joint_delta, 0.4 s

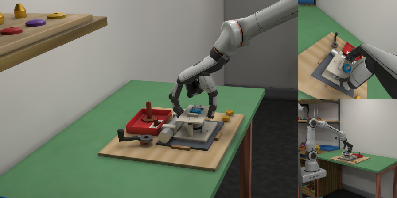R joints 7 -3 120 14 35 -42, 586 1 94, -2 1 -100, 98 18 -2, 81, tips 21 15 177, 33 117 178, 9 117 178, -15 60 80, -31 60 72. Torso joints 324. Base. Camera -66 1254 659, 52 -78 -34, -84 -53 -6

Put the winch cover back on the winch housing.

R501506507513486491485t501516499i499492500m500492499r500500500l501499500 B500500500
